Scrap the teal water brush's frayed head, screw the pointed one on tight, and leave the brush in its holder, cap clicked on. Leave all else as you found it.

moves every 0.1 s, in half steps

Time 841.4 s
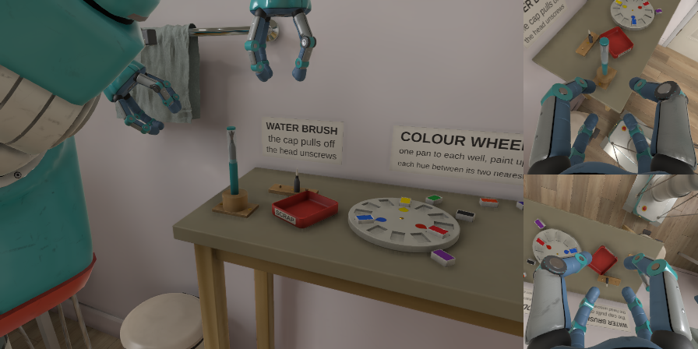C520 R507507391500600500441500581054t500463623i530500624m500530624r470500624e518449317 L456530415571570502555446436056t500537623i533500623m500467623r467500623e367488463

R465500554502518500500i498500500m500498500r502500500e477480557 L495532514504504462500t500486496i477500492m500523492r523500492
R468502553502518500500t500507497i485500495m500485495r515500495 L497532512504504462500t500496500i499500500m500501500r501500500
R468502553500520500500t500503500i499500500m500499500r501500500 L497532514504504464500t500487497i488500496m500512496r512500496
R468502553500520500500t500508498i490500497m500490497r510500497 L497532514504506464500t500502501i511500503m500489503r489500503
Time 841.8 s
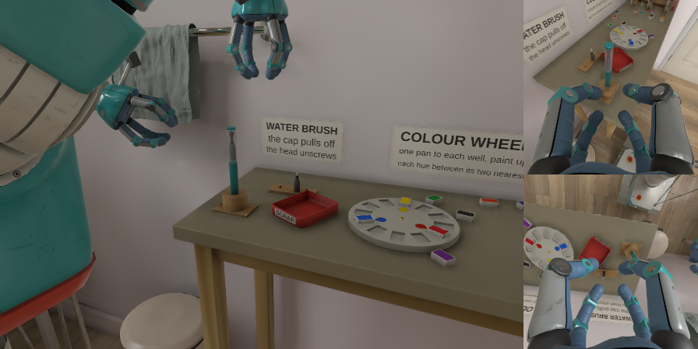C520 R500508403500600500453500589038t500471622i523500622m500523622r477500622e513446330 L456537417587548501537435434035t500527621i521500620m500479620r479500620e358506466

R470502549500518500500t500517494i481500491m500481491r519500491 L497528512504506466500t500503501e448622494
R474502539500514500500t500500501i505500501m500505501r495500501 L500522506503504472500e453640480
R479500531500510500500 L500518504501504476500e454664454
R483500527502510500500 L502518506501504478500e455670428
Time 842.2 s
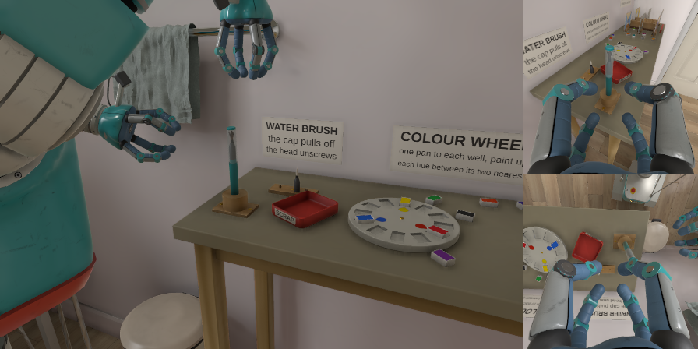C520 R495509411500600499462501593035t500475623i523500622m500523622r477500622e508445340 L456542419596530498520430432049t500532623i531500623m500469623r469500623e347535462

R478508533502512500500 L502526510503502474500e453670400
R474516539500514500500 L504530510503504468500e453646388
R476526537500516500500e490518544 L510536510504504466500e463608400
R480534533500518498500e496522538 L518538511503504468500e478570423
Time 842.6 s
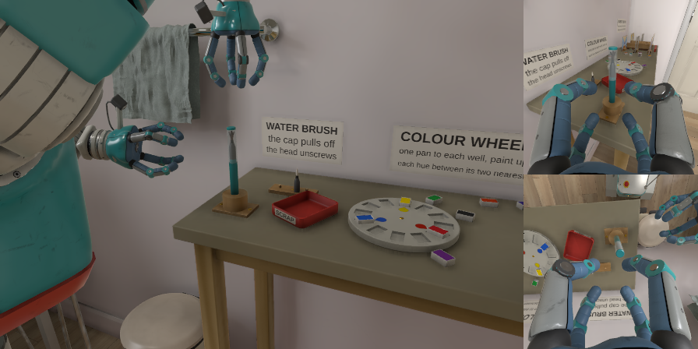C520 R489514419500600500473500596041t500473623i528500623m500528623r472500623e505447349 L458548422600507496502429430050t500532623i531500623m500469623r469500623e338566440

R489538522500516500500e497518530 L536540508501502478500e509544444
R491536512500514500500 L554542504e538530458
R496528504502510500500 L556534499e547520470
R498520500502508500500 L544522496e541514478
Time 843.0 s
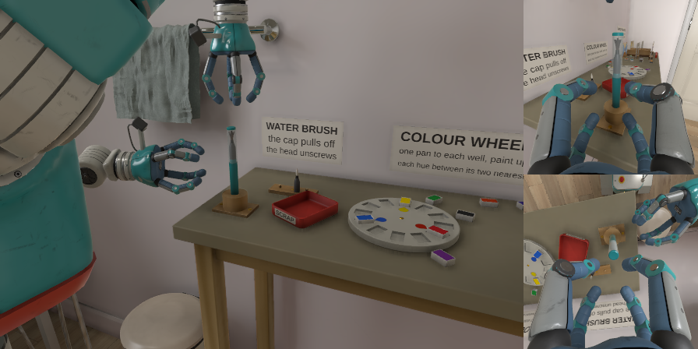C520 R488521422500600500482500598041t500473623i528500623m500528623r472500623e504449353 L469556423600500495496429430050t500532623i531500623m500469623r469500623e344573431

R500510498 L526510497e525508485
hold
hold
hold
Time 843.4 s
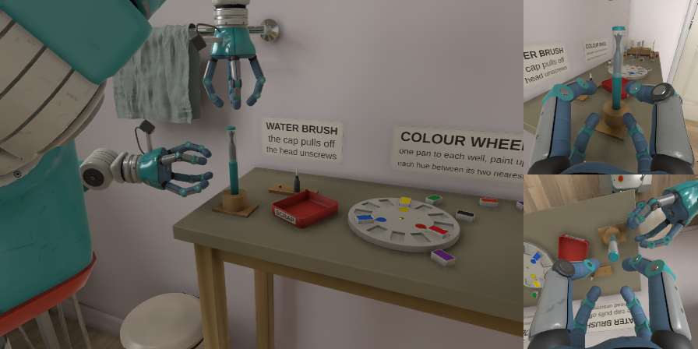C520 R488522422500600500484500599041t500473623i528500623m500528623r472500623e504450354 L471557423600500495497429430050t500532623i531500623m500469623r469500623e347574429

hold
hold
R498494498 L498496498
hold
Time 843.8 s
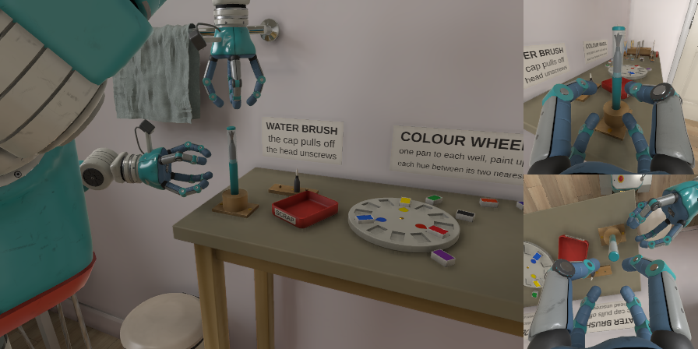C520 R488522422500600500484500599041t500473623i528500623m500528623r472500623e504450354 L471557423600500495497429430050t500532623i531500623m500469623r469500623e347574429

L498496498
hold
hold
R494514496t500504500i496500500m500496500r504500500 L512498495i499500500m500501500r501500500e512506491
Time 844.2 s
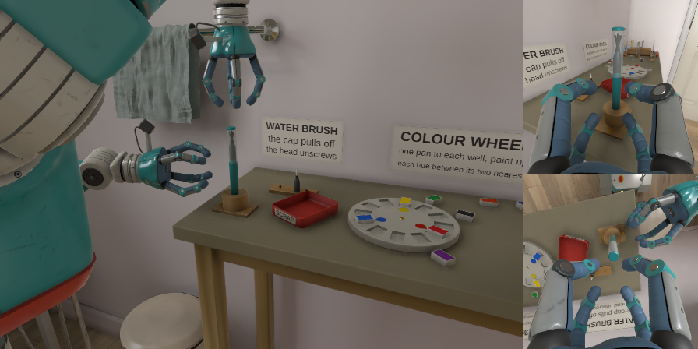C520 R488522422500600500484500599041t500473623i528500623m500528623r472500623e504450354 L471557423600500495497429430050t500532623i531500623m500469623r469500623e347574429

R490534494t500509497i488500496m500488496r512500496 L525502487t500492498i488500497m500512497r512500497e527510479
R490546492498500500500t500503500i498500500m500498500r502500500 L535504486t500497500i498500500m500502500r502500500e535510472
R492548494t500510496i487500495m500487495r513500495 L537502488502500500500t500490497i487500496m500513496r513500496e537508472
R492546496t500497501i503500502m500503502r497500502 L537502490t500502501i504500501m500496501r496500501e537506476
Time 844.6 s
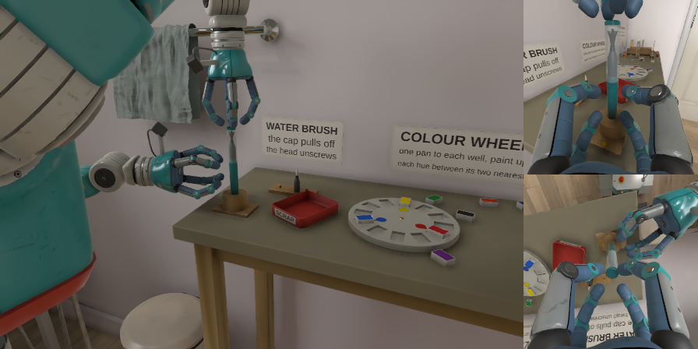C520 R486533421500600499484501599023t500482621i518500620m500518620r482500620e504452356 L479558420600500495497430429034t500525621i523500621m500477621r477500621e354576424

R496540498t500497501 L532500493e533504479
R498532498 L528498495e529502483
R498526498 L522498497e523500487
R500514498 L512498497e512498493
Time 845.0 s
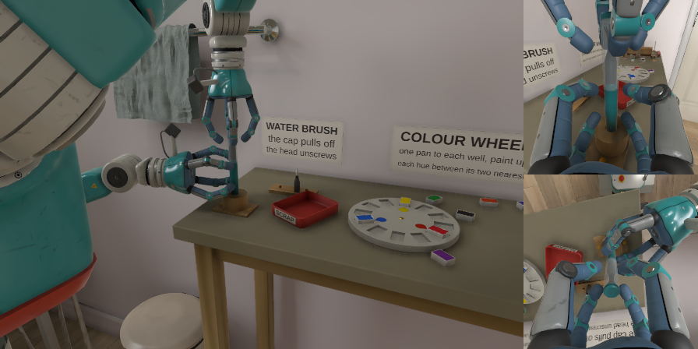C520 R486540421500600499484501599033t500477623i523500623m500523623r477500623e505455358 L485558420600500495497430429044t500529623i529500623m500471623r471500623e361576420

Le504500498
hold
hold
hold
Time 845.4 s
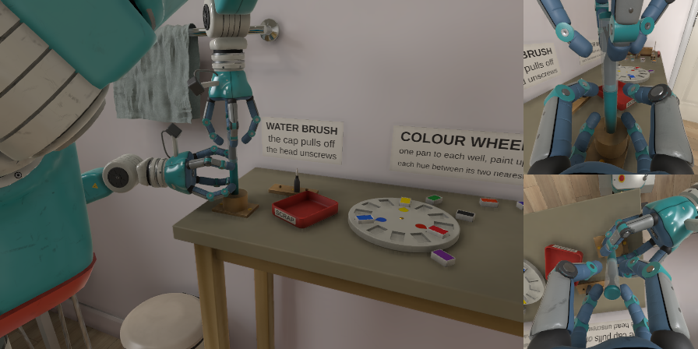C520 R486540421500600499484501599033t500477623i523500623m500523623r477500623e505455358 L485558420600500495497430429045t500529623i529500623m500471623r471500623e361576420

hold
R498496500t500504500i495500500m500495500r505500500 L496504500500502500500t500495500i496500500m500504500r504500500e496500498
R498498502502500500500 L496508502
R496498502t500504500i495500500m500495500r505500500 L496506502498500500500t500495500
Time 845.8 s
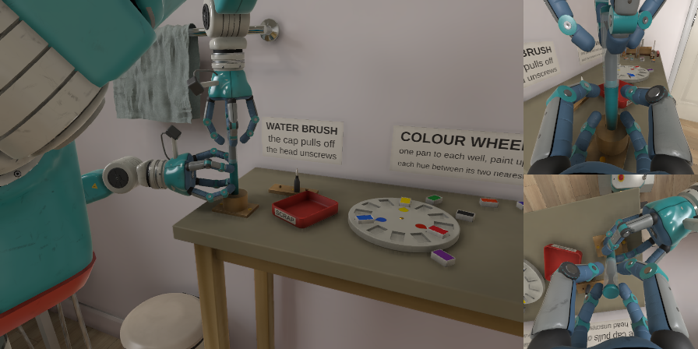C520 R486540421500600500484500599027t500480623i520500623m500520623r480500623e505455359 L484560420600500495496430429038t500525623i526500623m500474623r474500623e361576420

R498498500t500504500i495500500m500495500r505500500 Lt500495500i496500500m500504500r504500500
Rt500504500i495500500m500495500r505500500 Lt500495500i496500500m500504500r504500500
Rt500504500i495500500m500495500r505500500 Lt500495500
Rt500504500i495500500m500495500r505500500 Lt500495500i496500500m500504500r504500500
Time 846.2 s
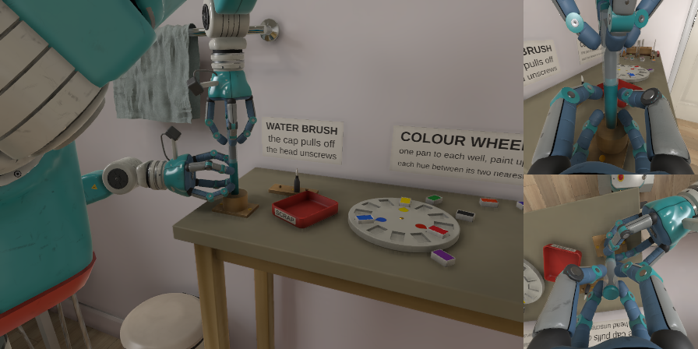C520 R486540421500600500484500599017t500485623i515500623m500515623r485500623e505455359 L484560420600500495496429430028t500519623i522500623m500478623r478500623e360576420

Rt500504500i495500500m500494500r506500500 Lt500495500i496500500m500504500r504500500
Rt500504500i499500499m500499499r501500499 Lt500501500i496500501m500504501r504500501
Rt500506497i489500494m500489494r511500494 Li496500500m500504500r504500500
Rt500513492i478500486m500478486r522500486 Lt500501499i501500500m500502500r505500500
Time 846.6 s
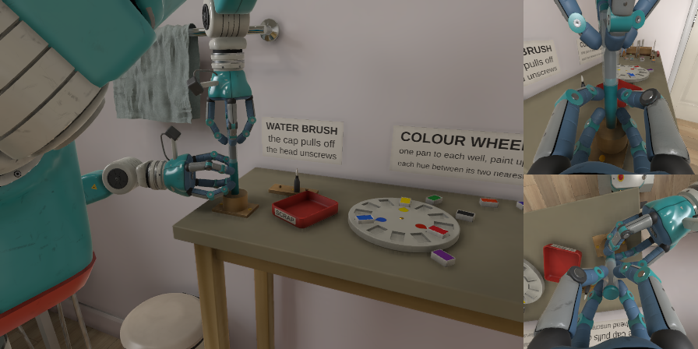C520 R486540421500600500484500599013t500487623i513500623m500513623r487500623e505455359 L484560420600500495496429430025t500520623i519500624m500481623r481500623e360577420

Rt500519487i472500480m500471479r529500479 Lt500498499i498500499m500502499r502500499
Rt500518488i473500481m500473481r528500481 Lt500490496i487500494m500512494r512500494
Rr527500481 Lt500484492i477500488m500522488r521500488
Rt500517489 Lt500486493i479500489
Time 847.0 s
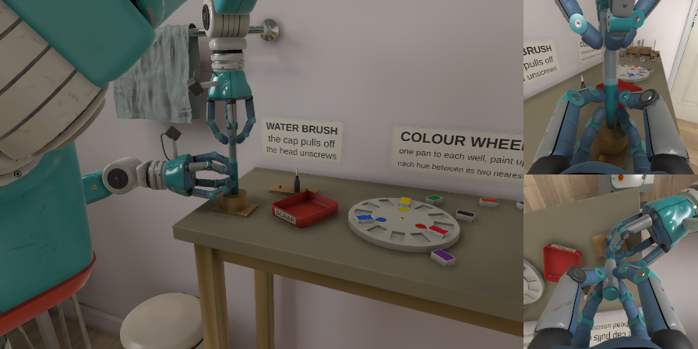C520 R486540421500600500484500599011t500488622i512500622m500512623r488500623e505455359 L484560420600500495496429430019t500516622i517500622m500483622r484500622e360576420

hold
Rt500520486i470500477m500469476r531500476
R498494498t500526480i463500466m500463466r537500466
R498492498t500527479i462500465m500462464r538500464
R500484498t500527478i462500464
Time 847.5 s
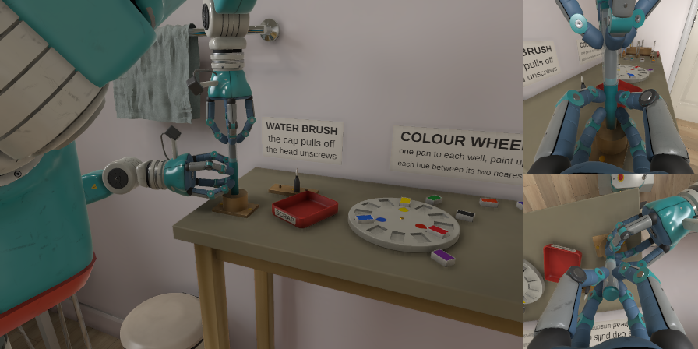C520 R486540421500600500484500599010t500488622i512500622m500512622r488500622e505455358 L484559420600500495496429430019t500516622i517500622m500483622r484500622e360576420

R500476500 Lt500486493i478500488m500522487r523500487
R500472500m500462463 Lt500484491i476500485m499525485r525500484
R498468500r538500463 Lt500483490i474500483m499526483r526500483
R498466500 Lm499526483
